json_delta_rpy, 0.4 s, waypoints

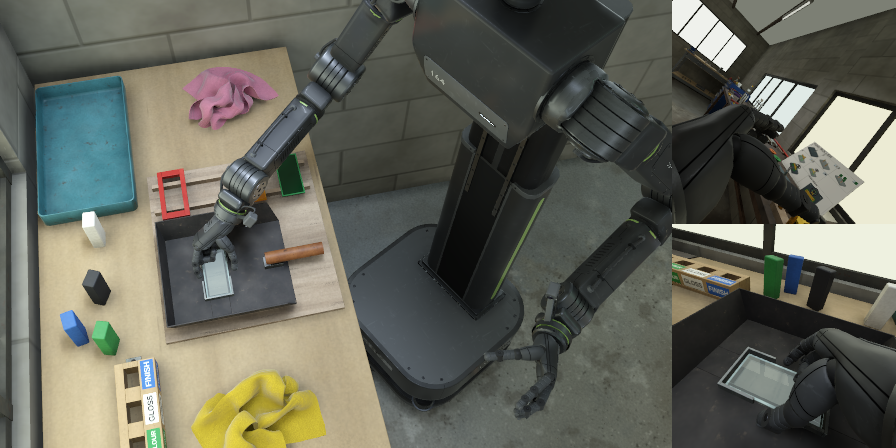R 549 -193 25, 20 48 -86, 90 -44 -4, 39, tips 12 5 105, 12 76 105, 5 37 62, -8 34 55, -18 33 50. L 353 364 242, 94 -35 1, -33 -91 -26, 81, tips 13 10 103, 18 -89 104, 3 -89 105, -11 -90 102, -24 -88 86. Base. Camera 811 451 1344, -34 -37 -86, -77 64 2

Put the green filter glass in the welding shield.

{"right": {"position": {"x": -10.7, "y": -4.2, "z": 48.6}, "rotation": {"roll": 0.1, "pitch": 0.1, "yaw": 0.0}, "grip": 0.47, "thumb": {"thumb_x": 0.0, "thumb_y": -0.3, "thumb_z": 0.0}, "index": {"index_x": 0.0, "index_y": -2.0, "index_z": 0.0}, "middle": {"middle_x": 0.0, "middle_y": 0.0, "middle_z": 0.1}, "ring": {"ring_x": 0.0, "ring_y": 0.0, "ring_z": 0.1}, "little": {"little_x": -0.6, "little_y": 0.1, "little_z": -0.6}}, "left": {"position": {"x": 0.1, "y": -0.1, "z": 0.0}}, "base": {"forward": -0.1, "left": 0.0, "turn_left": 0.0}}
